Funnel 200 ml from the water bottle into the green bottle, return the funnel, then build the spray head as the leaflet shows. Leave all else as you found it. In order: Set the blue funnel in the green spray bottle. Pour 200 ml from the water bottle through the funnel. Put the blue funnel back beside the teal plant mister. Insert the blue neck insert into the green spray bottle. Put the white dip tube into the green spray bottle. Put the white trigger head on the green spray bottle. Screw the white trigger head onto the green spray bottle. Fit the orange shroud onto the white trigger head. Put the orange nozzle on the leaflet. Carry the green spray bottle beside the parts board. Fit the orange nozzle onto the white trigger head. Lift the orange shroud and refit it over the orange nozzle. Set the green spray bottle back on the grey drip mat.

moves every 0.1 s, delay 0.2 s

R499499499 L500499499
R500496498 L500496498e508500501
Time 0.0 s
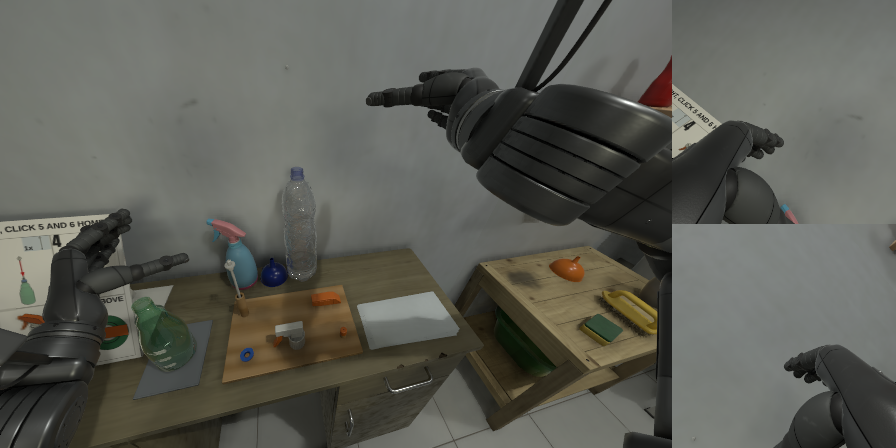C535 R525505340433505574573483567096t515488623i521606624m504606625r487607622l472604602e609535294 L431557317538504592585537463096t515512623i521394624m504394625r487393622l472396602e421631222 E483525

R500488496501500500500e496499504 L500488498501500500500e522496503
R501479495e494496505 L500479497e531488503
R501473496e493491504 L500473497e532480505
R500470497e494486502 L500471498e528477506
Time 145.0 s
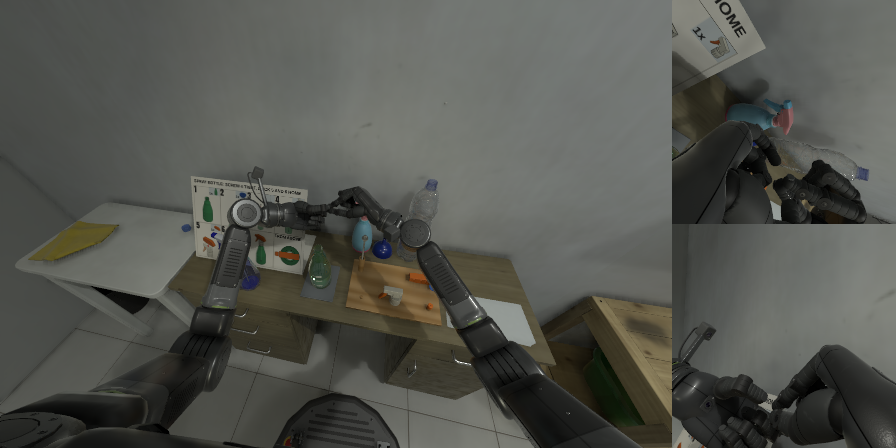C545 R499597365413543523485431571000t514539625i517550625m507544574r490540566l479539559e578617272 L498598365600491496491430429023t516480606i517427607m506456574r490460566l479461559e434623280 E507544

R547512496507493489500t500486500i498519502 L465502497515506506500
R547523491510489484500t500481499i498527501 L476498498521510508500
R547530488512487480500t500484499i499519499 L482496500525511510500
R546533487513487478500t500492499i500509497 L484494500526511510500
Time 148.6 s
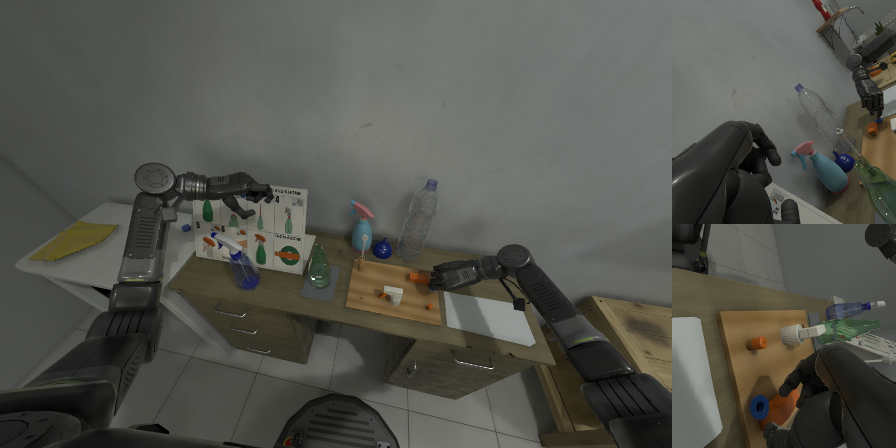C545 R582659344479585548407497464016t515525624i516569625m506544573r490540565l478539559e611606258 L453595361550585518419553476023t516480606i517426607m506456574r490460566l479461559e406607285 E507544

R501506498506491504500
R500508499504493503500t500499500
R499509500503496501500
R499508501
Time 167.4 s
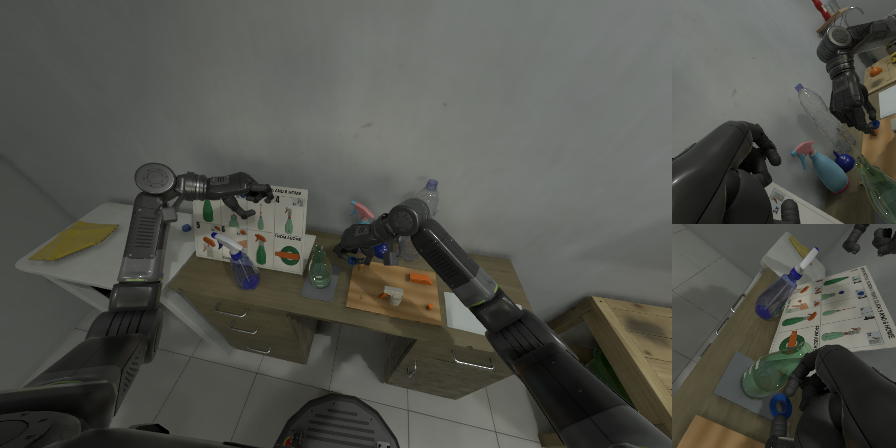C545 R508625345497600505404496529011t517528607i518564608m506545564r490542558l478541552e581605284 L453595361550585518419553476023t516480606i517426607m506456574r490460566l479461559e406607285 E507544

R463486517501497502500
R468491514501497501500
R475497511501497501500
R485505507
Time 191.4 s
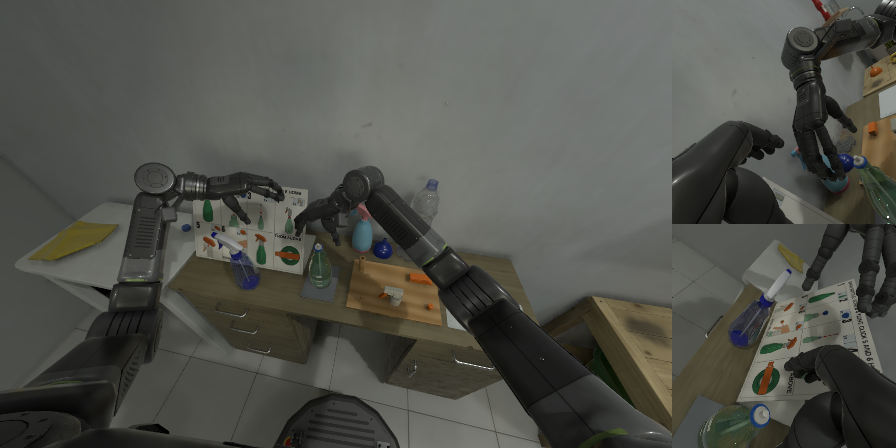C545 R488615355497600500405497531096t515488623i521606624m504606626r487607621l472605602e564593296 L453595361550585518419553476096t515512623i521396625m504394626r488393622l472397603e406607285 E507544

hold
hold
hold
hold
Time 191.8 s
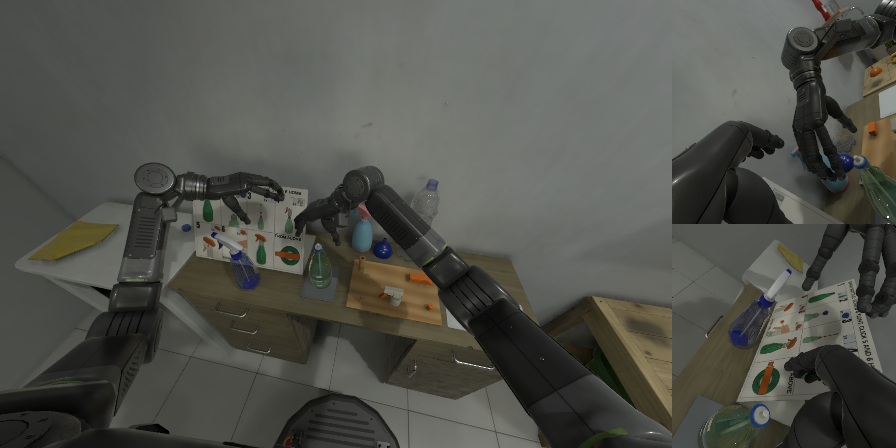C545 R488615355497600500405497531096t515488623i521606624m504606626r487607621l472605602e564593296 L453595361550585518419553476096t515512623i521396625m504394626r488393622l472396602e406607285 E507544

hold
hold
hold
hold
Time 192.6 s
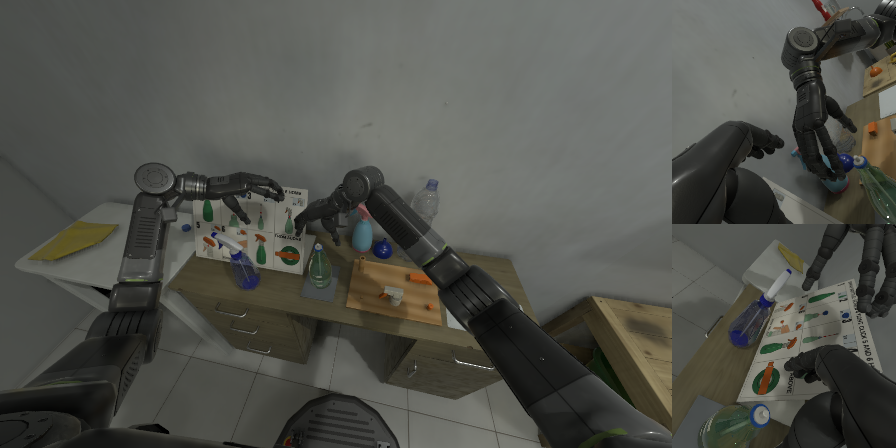C545 R488615355497600500405497531096t515488623i521606624m504606626r487607621l472605602e564593296 L453595361550585518419553476096t515512623i521396625m504394626r488393622l472396602e406607285 E507544

hold
hold
hold
hold
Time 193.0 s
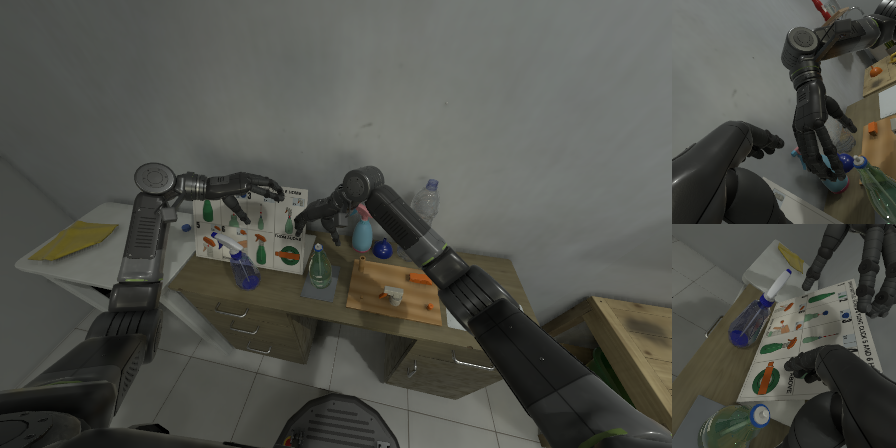C545 R488615355497600500405497531096t515488623i521606624m504606626r487607621l472605602e564593296 L453595361550585518419553476096t515512623i521396625m504394626r488393622l472396602e406607285 E507544

hold
hold
hold
hold
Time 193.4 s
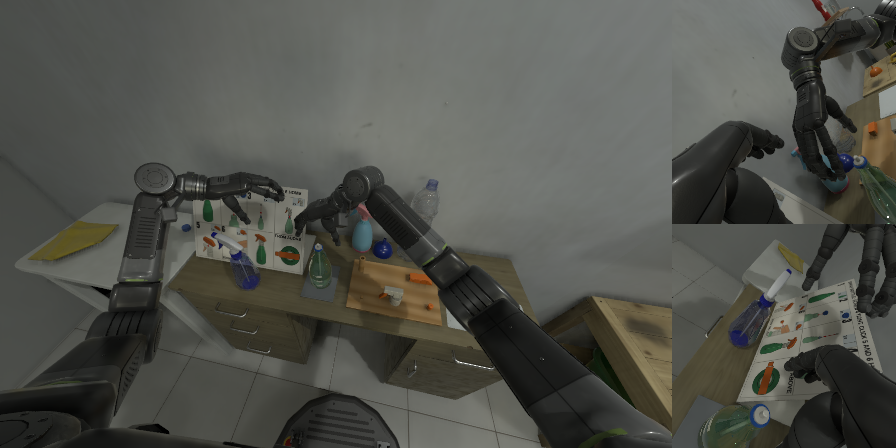C545 R488615355497600500405497531096t515488623i521606624m504606626r487607621l472605602e564593296 L453595361550585518419553476096t515512623i521396625m504394626r488393622l472396602e406607285 E507544

hold
hold
hold
hold
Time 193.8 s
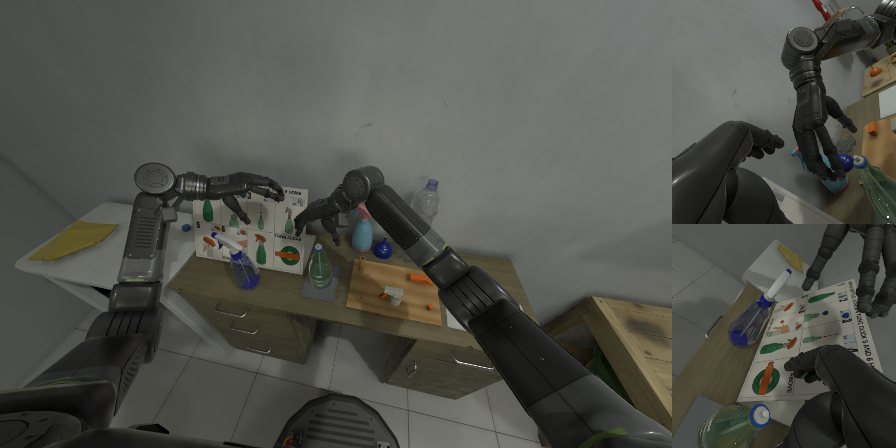C545 R488615355497600500405497531096t515488623i521606624m504606626r487607621l472605602e564593296 L453595361550585518419553476096t515512623i521396625m504394626r488393622l472396602e406607285 E507544

hold
hold
R516493495499509501500t500507501i500495501m500497500r500497500l500498501
R533487491499518501500t500513501i500489501m500492500r500491500l500494504
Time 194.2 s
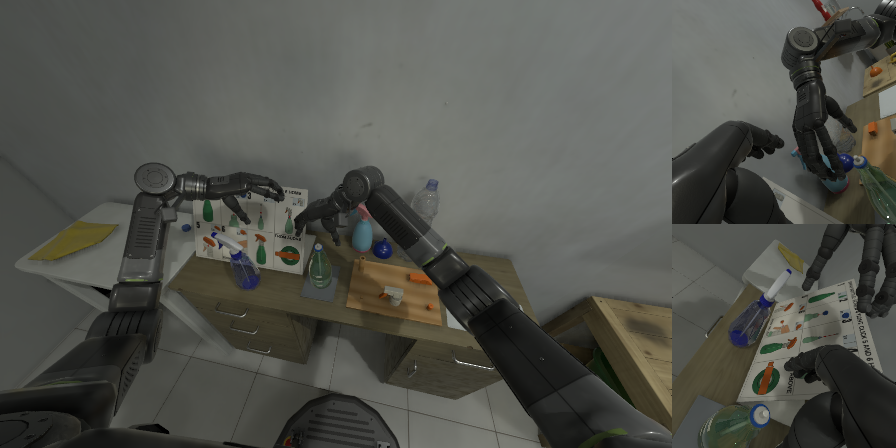C545 R488615355497600500405497531096t515488623i521606624m504606626r487607621l472605602e564593296 L453595361550585518419553476096t515512623i521396625m504394626r488393622l472396602e406607285 E507544

R548483488498525502500t500515501i500486501m500489500r500487500l500492504
R553484486498528502500t500513500i500488500m500489500r500487500
R552489485498530502500t500512500i500489500m500489500r500487500l500492503
R549496485498530501500t500513500i500489500m500488500r500488500l500491502
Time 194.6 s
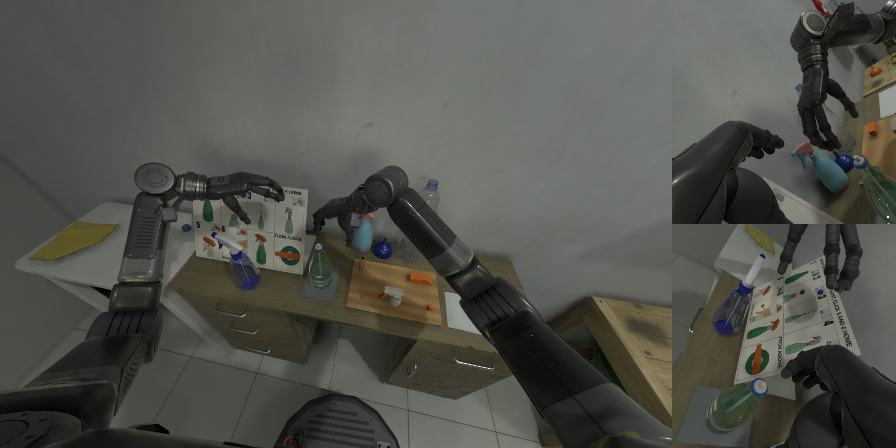C545 R504610351494600500419495559074t515504624i521590626m504595626r487593621l473594607e578598291 L453594361550585518419553476096t515512623i521396625m504394626r488393622l472396602e406607285 E507544

R546505486497531500500t500508500i500489500m500488500r500488500l499488501
R544514485498531499500t500505500i500495500m500489500r500495500l499492499
R540523485498530499500t500502500i500497500m500495500r500495500
R537531484498530498500t500499500i500498500m500500499l500500499
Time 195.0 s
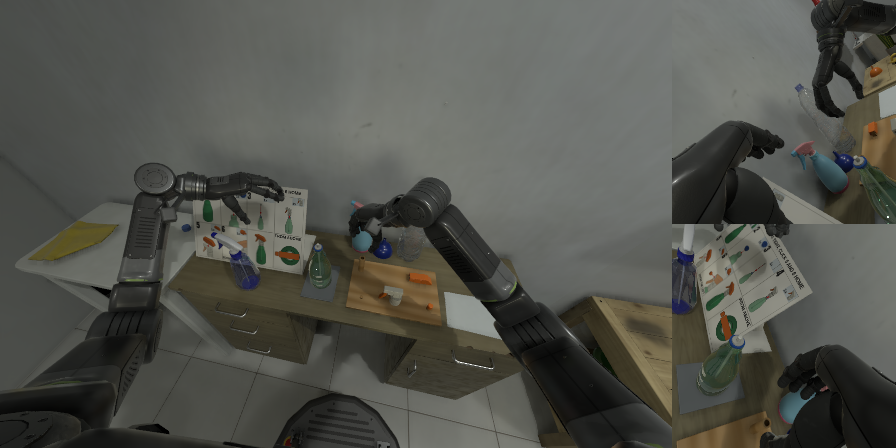C545 R523611345493600500452496588048t515516624i521578626m504580626r487579621l473579610e590604280 L453595361550585518419553476096t515512623i521396625m504394626r488393622l472396602e406607285 E507544

R533539485498530497500t500505499i500495499m500500499r500498500
R529544485499529496500t500501500i500499500m500499500
R525544486499526497500t500504500i500498500m500497500
R521539487499522497500t500499500i500502500
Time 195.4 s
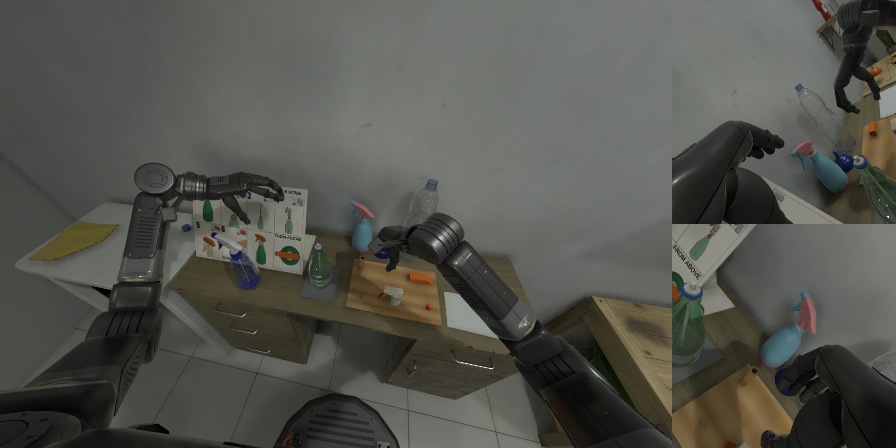C545 R537626340496600501492499600043t515519624i521574625m504578625r487577621l473579609e595612268 L453595361550585518419553476096t515512623i521396625m504394626r488393622l472396602e406607285 E507544

R517531490499517497500t500499500m500499500
R512524493500513498500
R507513496500508499500
hold
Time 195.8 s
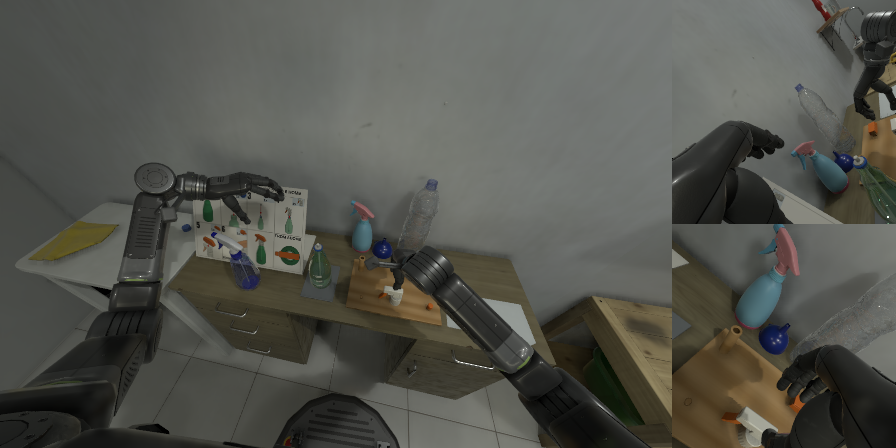C545 R544640336499600500518500598043t515518624i521576625m504576625r487577621l473579609e594618259 L453594361550585518419553476096t515512623i521396625m504394626r488393622l472396602e406607286 E507544

hold
R500500499
hold
R500504499t500504500i500496500m500495500r500495500l500494500
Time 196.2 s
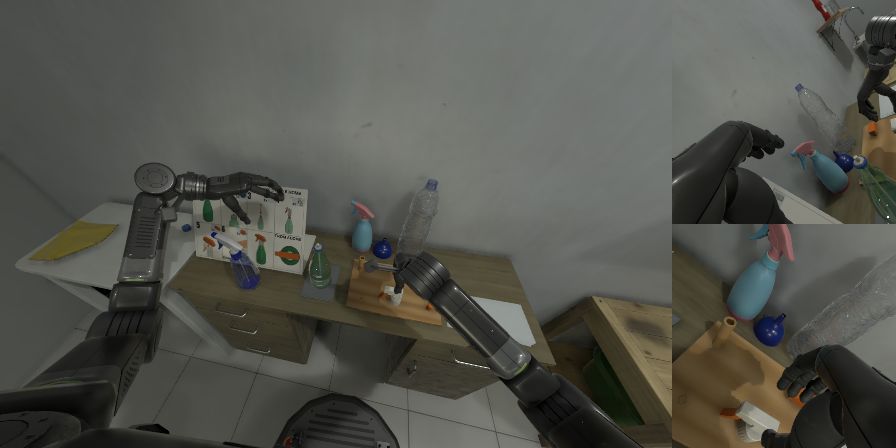C545 R545641335499600500521500598044t515518624i521576625m504576625r487577621l473579609e594618259 L453595361550585518419553476096t515512623i521396625m504394626r488393622l472396602e406607286 E507544

R500511499500501500500
R500518499t500504500i500496500m500495500r500495500l500494500
R500520499t500504500i500496500m500497500r500497500
R500518499t500502500i500499500m499500500r500498500
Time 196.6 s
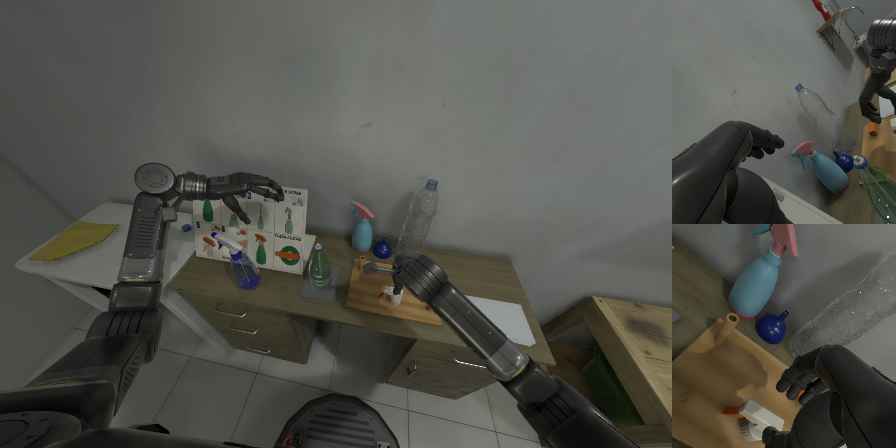C545 R544645335500600500521500598036t515521624i521572625m504572625r487572621l472573609e593619257 L453595361550585518419553476096t515512623i521396625m504394626r488393622l472396602e406607285 E507544

R500515499t500505499i500498500m500499500
R500510499t500499500i500501500m500500501
R500505499t500503500i500498500m500499500
Rt500499501i500499500m500499500
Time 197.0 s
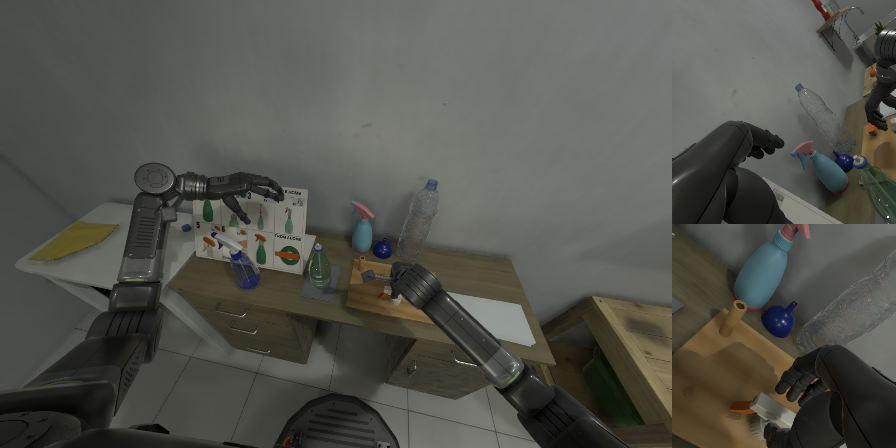C545 R544652335500600500521500598030t515525624i521570625m504570625r487570621l472572609e593621255 L453595361550585518419553476096t515512623i521396625m504394626r488393622l472396602e406607286 E507544

Rt500503500i500498500
Rt500499500i500500501
Ri500500501
hold
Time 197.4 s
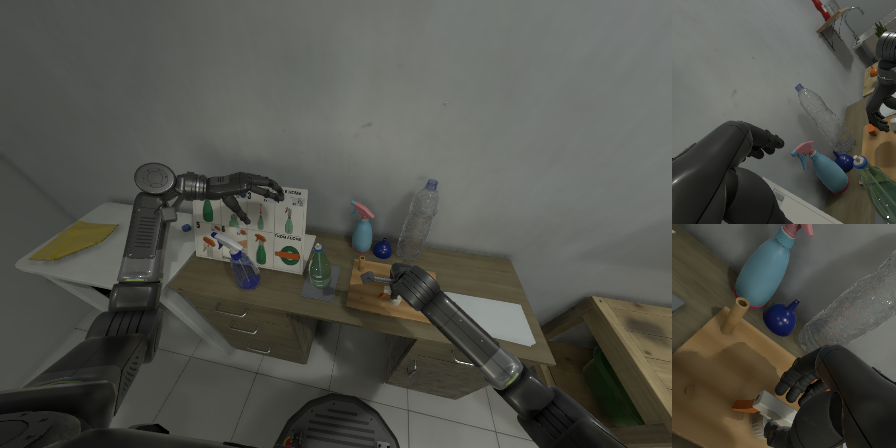C545 R544652335500600500521500598028t515526624i521569625m504569625r487570621l472572609e593621254 L453595361550585518419553476096t515512623i521396625m504394626r488393622l472396602e406607286 E507544

Ri500500499
R501499500500501500500
hold
hold
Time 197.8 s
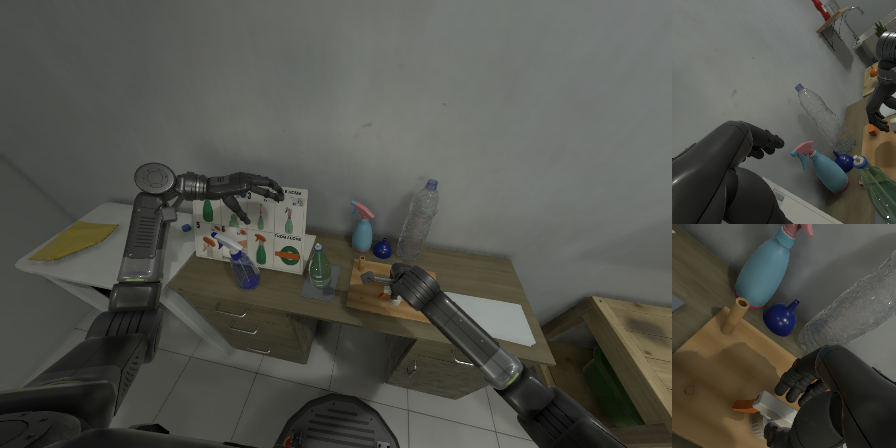C545 R544652335500600500522500598030t515524624i521569625m504569625r487570621l472572609e593621255 L453595361550585518419553476096t515512623i521396625m504394626r488393622l472396602e406607286 E507544

hold
Rt500504500i500496500m500495500r500495500l500495500
hold
Rt500504500i500496500m500495500r500495500l500495500
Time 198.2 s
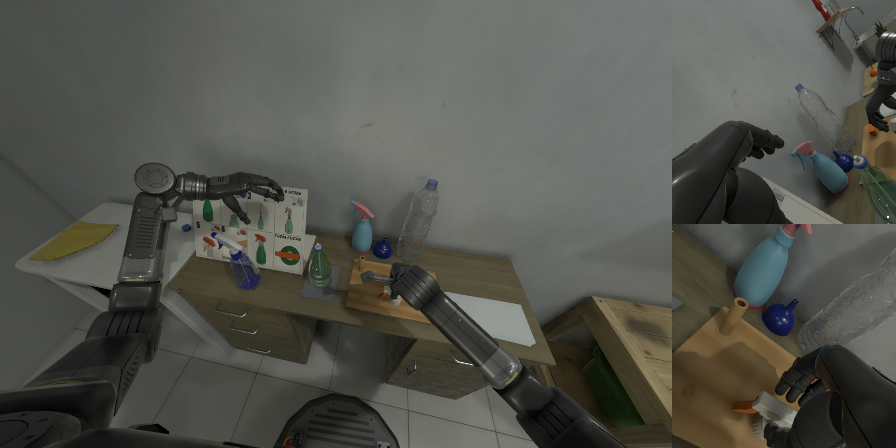C545 R544652335500600500522500597028t515525624i521568625m504568625r487569621l472571609e592621255 L453595361550585518419553476096t515512623i521396625m504394626r488393622l472396602e406607286 E507544

Rt500504500i500496500m500495500r500495500l500495500
Rt500504500i500496500m500495500r500495500l500495500
Rt500504500i500496500m500495500r500495500l500495500
Rt500504500i500496500m500495500r500495500l500495500
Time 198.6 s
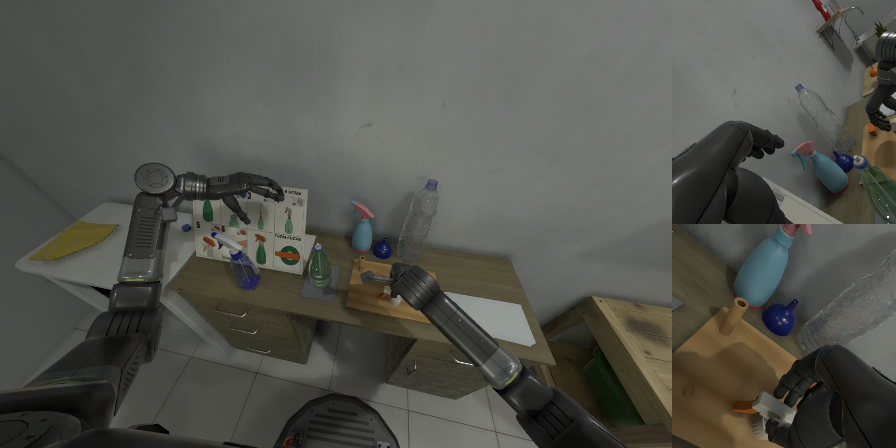C545 R544652335500600500522500597017t515530624i521563625m504561625r487562621l472564609e592621255 L453595361550585518419553476096t515512623i521396625m504394626r488393622l472396602e406607286 E507544

Rt499499500i500496500m500499500r500495500l500495500
Rt499501499i500501500m500499499r500496500l500496500
Rt500506498i500499499m500498499
Rt501512497i500497499m500497499r500499500
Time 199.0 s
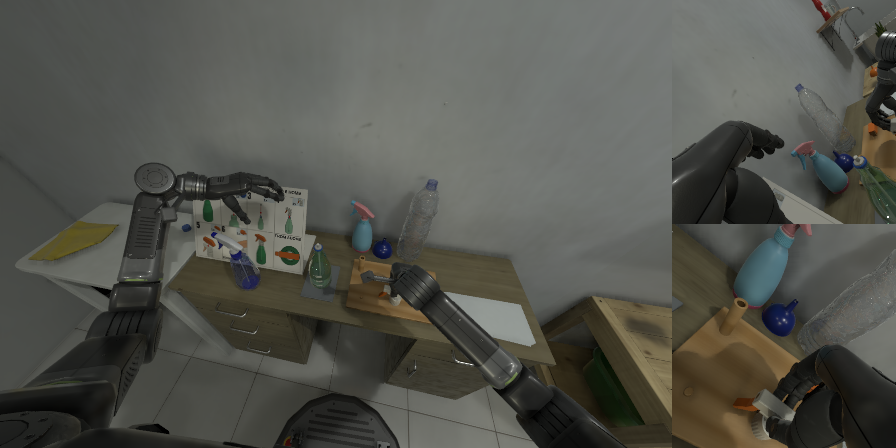C545 R544652335500600500522500597014t515530625i521560625m504559626r487557622l472558609e592621255 L453595361550585518419553476096t515512623i521396625m504394626r488393622l472396602e406607286 E507544

Rt501513497i500494499m500496499
Rt500511497i500494498r500498499
Ri499493498
hold
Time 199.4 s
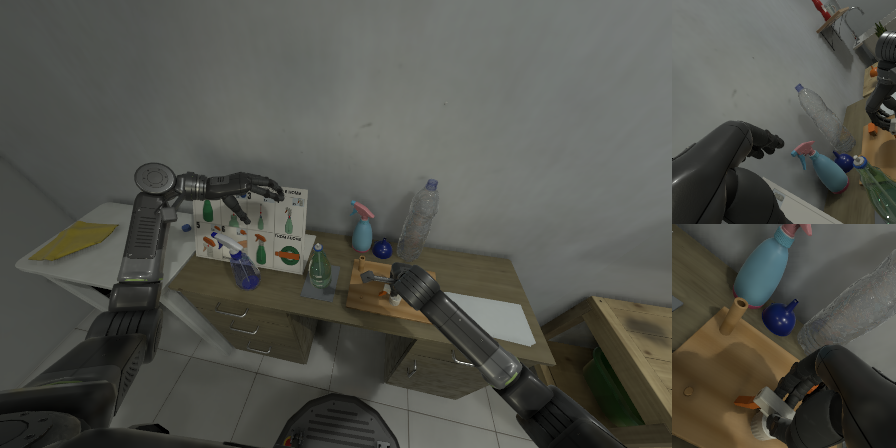C545 R544652335500600500522500598011t516533624i521561626m504558626r487556622l472557609e592621255 L453595361550585518419553476096t515512623i521396625m504394626r488393622l472396602e406607286 E507544

hold
Rm501496498 L501499496494501495500
L501497492487500491500
L503490490482493489500
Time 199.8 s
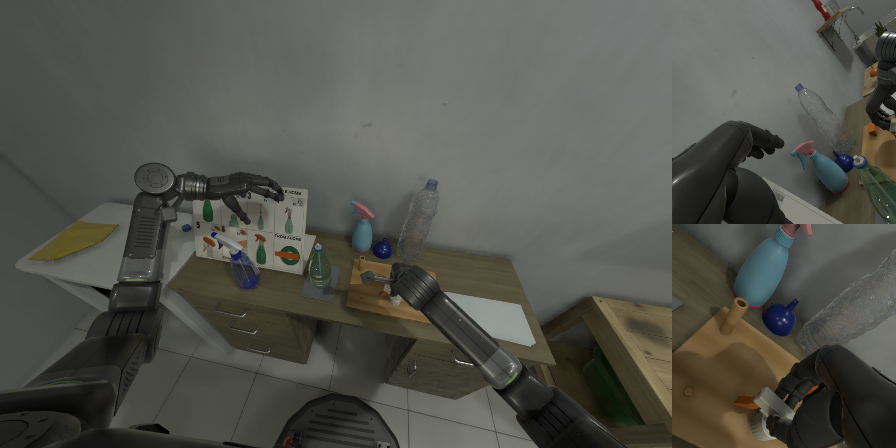C545 R544652335500600500522500598011t516533624i520561625m504558626r487556621l472557609e592621255 L453594361552584515420554475096t515512623i521396625m504394626r488393622l472396602e406607286 E507544

L506482490481486492500e500506492
R500499499 L508476491484479497500e496504490
L509474494487474502500e491500492
L511479494488473503500e490499492
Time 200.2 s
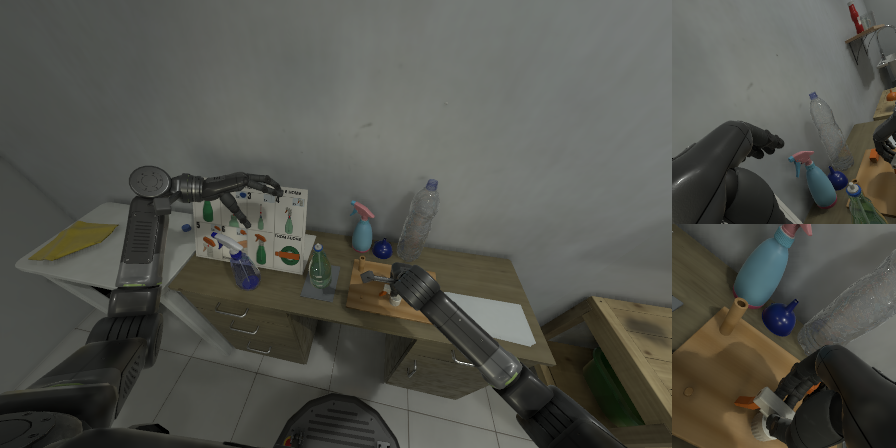C545 R544652335500600500522500597011t516533624i520560625m504558625r487555621l472557609e593621255 L455590357560580504431554453096t515512623i521396625m504394626r488393622l472396602e406609284 E507544

L513485493487473501500e494501494
L514494492486473498500e500505493
L515502492485474495500
L517508491485475493500
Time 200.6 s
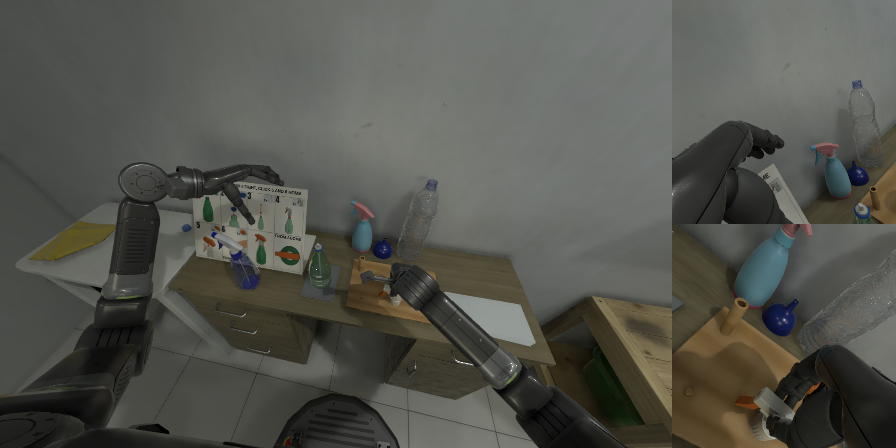C545 R544652335500600500522500598011t516533624i520560625m504558625r487555621l472557609e592621255 L459583355554583512458540419096t515512623i521396625m504394626r488393622l472396602e403609280 E507544

L517511491485475492500
Rt498511497i500494498r501499500 L517512490485475492500
L517512490484475492500
L517512490484475493500
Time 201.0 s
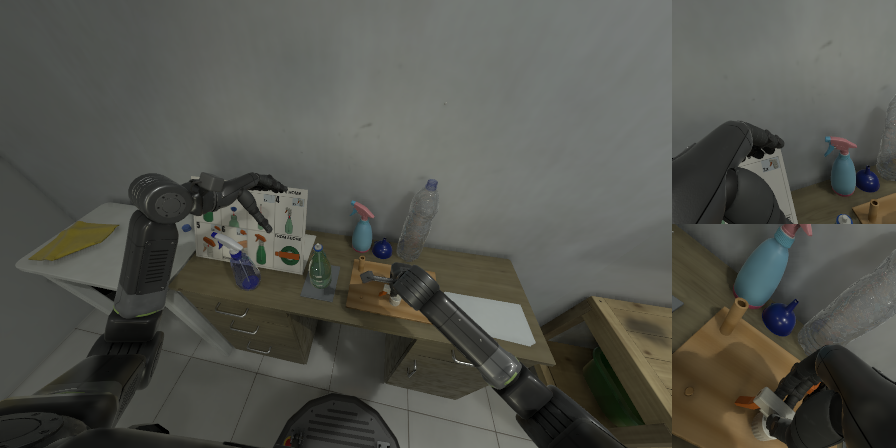C545 R544652336500600500522500598011t516533624i521560625m504558625r487556621l472557609e592621255 L466587352558580515493523403096t515512623i521396625m504394626r488393622l472396602e408614278 E507544

L517511492485476493500
L517511494485476492500
R500496500 L518514496485475492500
R499481500500498500500 L518519498487474492500
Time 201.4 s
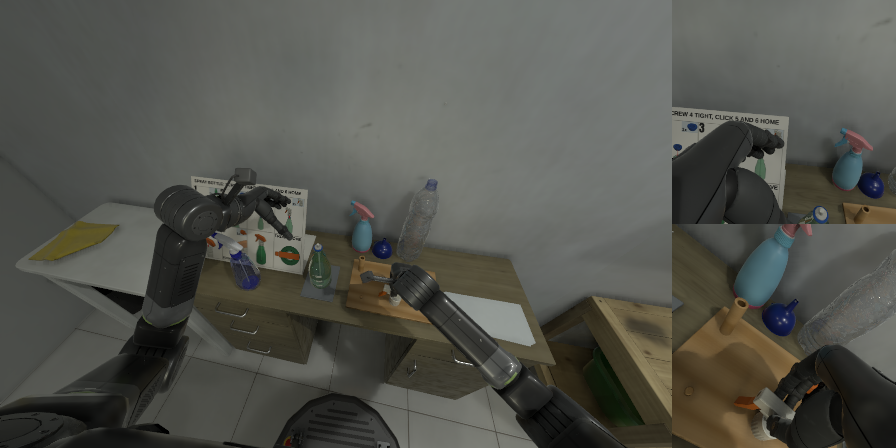C545 R544652336500600500522500598011t515533624i521560625m504558625r488556622l472557609e592621255 L472592349561577519529500404096t515512623i521396625m504394626r488393622l472396602e418618280 E507544

R495464501500495500500e503491516 L518525498491473492500
R482457504500486500500e501487525 L517535495496472492500
R468460508500477500500e497485530 L516543491502472492500e520524458
R460465510500471500500 L510548484509473494500e502523445
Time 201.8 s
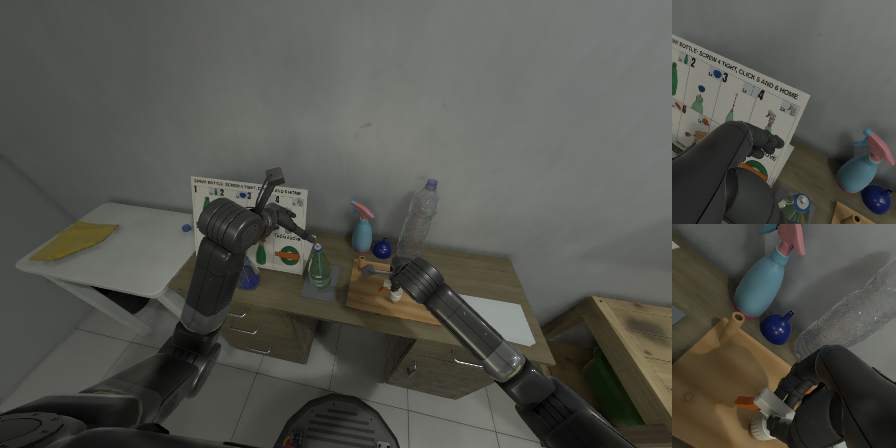C545 R541641336500600500514500599011t515533624i521560625m504558625r488556622l472557609e593618260 L479603348561573532561483423096t515512623i521396625m504394626r488393622l472396602e431625276 E507544

R458467510500469500500 L504551479514474495500e494519435
R458467510500469500500 L501552481518477497500e496515432
R458466510501469500500 L502553486520479498500e502509440
R459468511500469500500 L504548491519482500500e500503465
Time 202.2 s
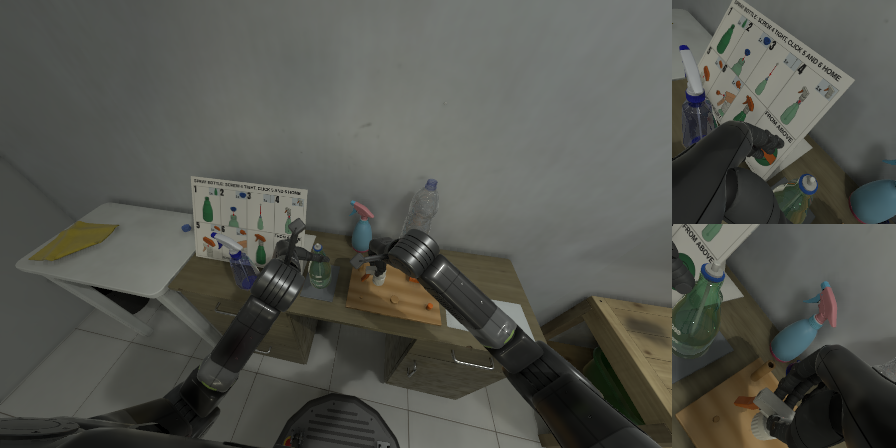C545 R524627341500600500472500596011t515533624i521560625m504558625r488556622l472557609e589611274 L482623343549560564584488447096t515512623i521396625m504394626r488393622l472396602e432633252 E507544

R459468511500469501500 L504543494517485500500e501501482
R459468512500469501500 L502533498514488500500e506502491
R459468511500470501500 L501525498510491499500
R460468510500470500500 L501513498506495499500
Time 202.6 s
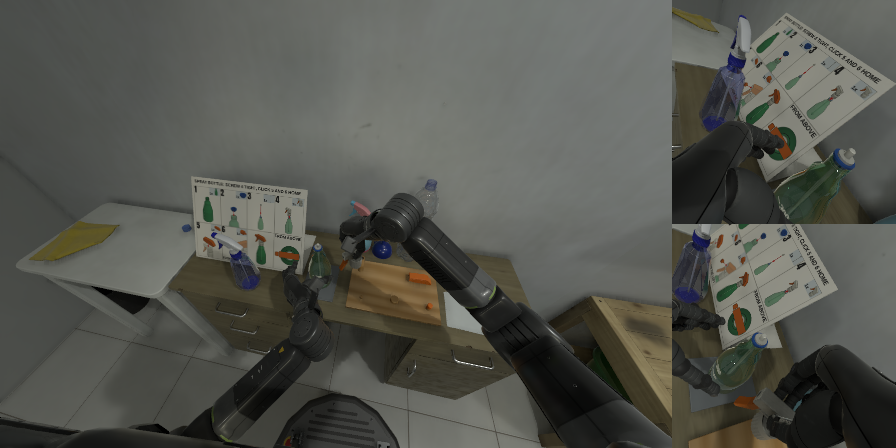C545 R507615345500600500434500575011t515533624i521560625m504558625r488556622l472557609e581602287 L483640341532542585594499465096t515512623i521396625m504394626r488393622l472396602e433634241 E507544

R462470509500472500500
R466474508500475500500t500511497
R472480507501479501500
R481494505501486501500 L500499500
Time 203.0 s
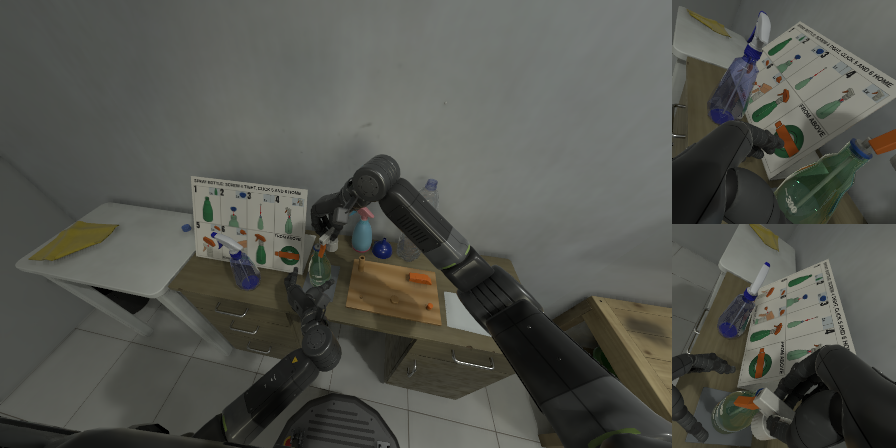C545 R494604349500600500412500547011t515533624i521560625m504558625r488556622l472557609e572592296 L483643341529537588595500469096t515512623i521396625m504394626r488393622l472396602e435634240 E507544

R489506502500492501500
R496509500500496500500
hold
hold
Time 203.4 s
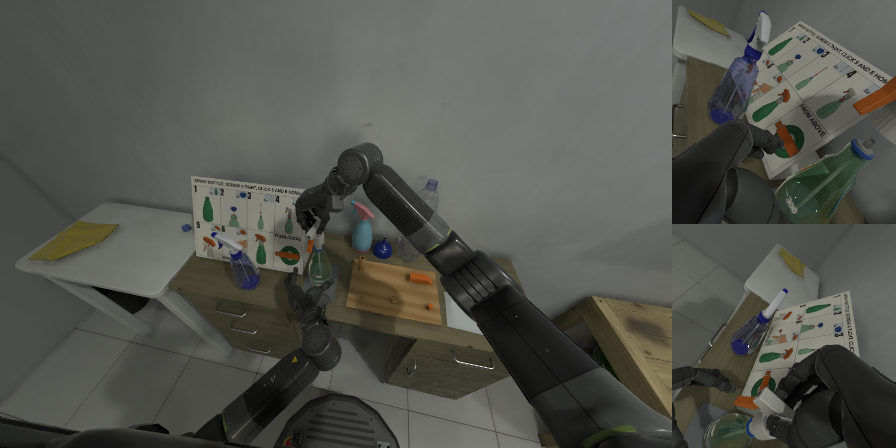C545 R486603350500600500404500529011t516533624i521560625m504558625r488556622l472557609e563587300 L483643341529537588595500469096t515512623i521396625m504394626r488393622l472396602e435634240 E507544

hold
L503504507t500495502i500505501m500505500r500505500l500503502
L506509515i500505501
L508512520i500503500
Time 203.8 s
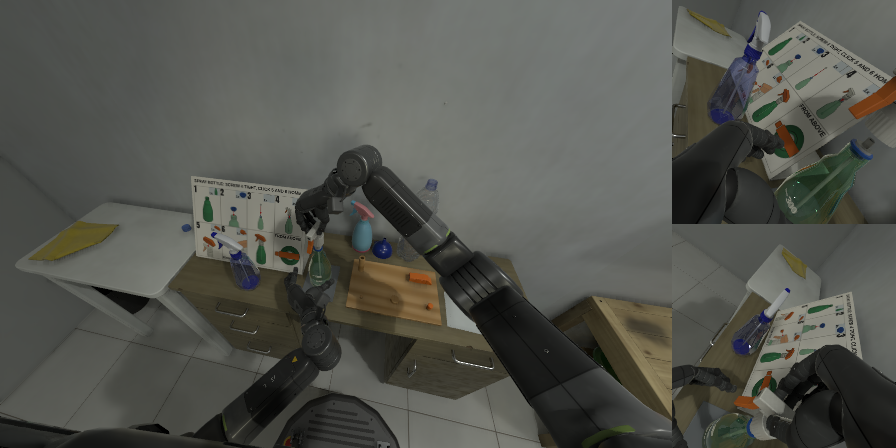C545 R486603350500600500404500529011t516533624i521560625m504558625r488556622l472557609e563587300 L483644342529537588595500469096t515511623i521398625m504395626r488394622l472396603e436634241 E507544

L509512521t500495501i500498499m500504500r500504500l500503502
L508511520t500496500i500496498m500504500r500504500l500504502
L507510518t500496500i500494498m500504500r500504500
L506509514t500497500i500491498m500504500r500504500l500502501
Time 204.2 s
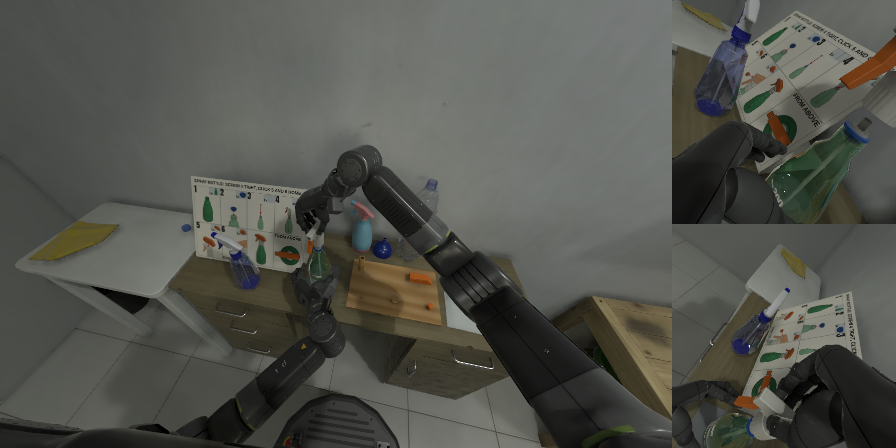C545 R486603350500600500404500529011t516533624i521560625m504558625r488556622l472557609e563587300 L486649350529537588595500469086t515504625i521405627m504401626r488401622l472401605e440634247 E507544

L505506511t500497500m500504500r500504500l500502501
L503503506t500497500m500504500r500504500l500502501
Lt500497500m500505500r500504500l500503501
Lt500497499m500505499r500504500l500504502
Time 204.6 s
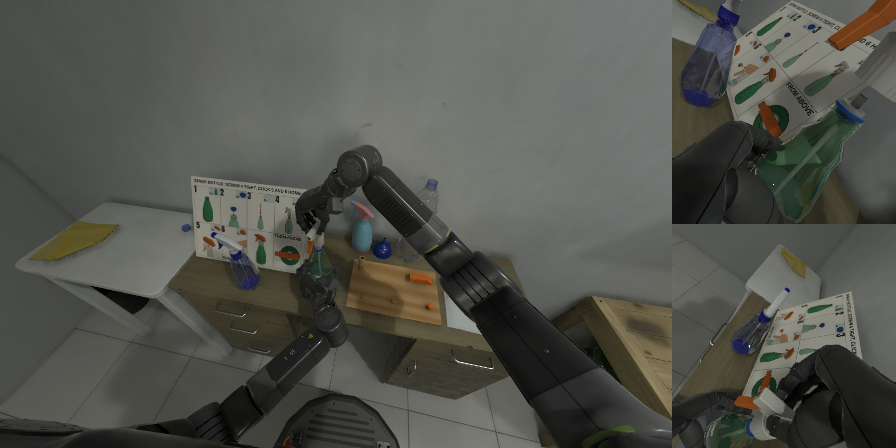C545 R486603350500600500404500529011t516533624i521560625m504558625r488556622l472557609e563587300 L488652355529537588595500469083t515500625i521399626m504406626r488406622l472404607e444634251 E507544

Lt500497500m500505500r500504500
Lt500497500m500505500r500504500l501506502
Lt500495500m500499500r500504500l501508501
Lt500496500r499500500
